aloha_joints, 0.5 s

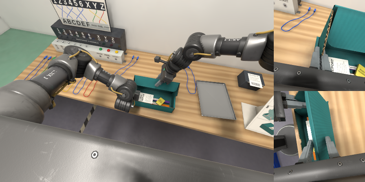R joints 91 14 -115 87 -44 8 -104, 546 -24 183, -1 38 -93, 100 1 0, 33. L joints 69 13 -117 108 -73 -84 6, 520 116 116, 83 -3 -56, -5 -100 -2, 2. Torso joints 862. Base. Camera 117 13 743, 52 10 -85, 20 -98 0
[1.204, 0.233, -2.036, 1.878, -1.267, -1.474, 0.112, 0.02, 1.593, 0.238, -2.004, 1.524, -0.770, 0.148, -1.823, 0.30, 0.862, 0.000, 0.000, 0.000]

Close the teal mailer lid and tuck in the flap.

[1.184, 0.239, -2.008, 1.872, -1.284, -1.486, 0.093, 0.20, 1.590, 0.236, -2.006, 1.521, -0.768, 0.142, -1.825, 0.29, 0.862, 0.000, 0.000, 0.000]
